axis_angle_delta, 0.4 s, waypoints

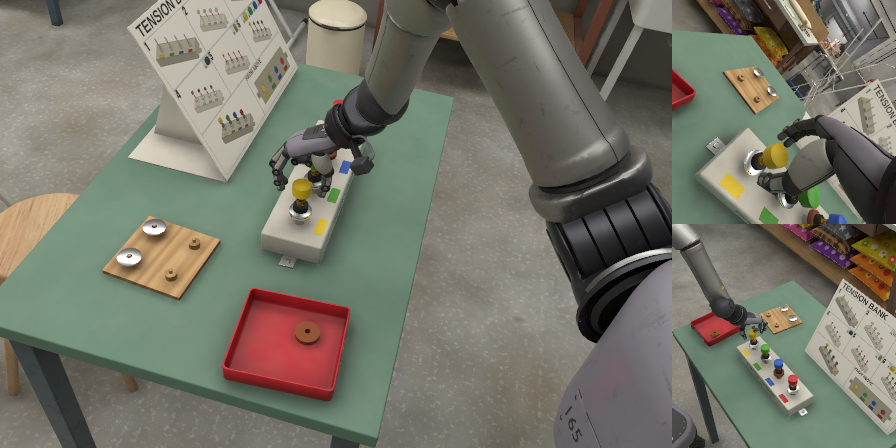R 328 -489 115, 0 0 -100, 94 -34 0, 49, tips 13 9 104, 20 70 105, 5 70 105, -8 34 53. Base. Camera 399 200 724, -13 -70 -70, -99 9 10

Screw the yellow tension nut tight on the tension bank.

position: 1.1 -0.3 0.3; rotation: -0.46 -0.89 0.02 0.3; gripper: 4.9; thumb: 0.0 0.0 0.0; index: 0.0 0.0 0.0; middle: 0.0 0.0 0.0; ring: 0.0 0.0 0.3
base: 0.0 0.0 0.0
